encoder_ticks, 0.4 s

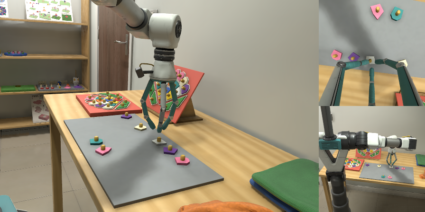R joints 47 76 -70 103 75 -71 -28, 458 -500 840, -1 1 -100, 55 83 0, 22, tips 0 -17 200, 15 9 200, -15 9 200. Torso joints 448. Base. Camera -68 -1098 1125, 63 73 -26, 76 -64 6
2582,2909,1250,3222,2898,1239,1729,22,0,-17,200,15,9,200,-15,9,200,448,0,0,2048

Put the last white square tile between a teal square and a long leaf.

2595,2907,1214,3204,2897,1267,1728,22,0,-17,199,14,9,200,-15,9,200,448,0,0,2048
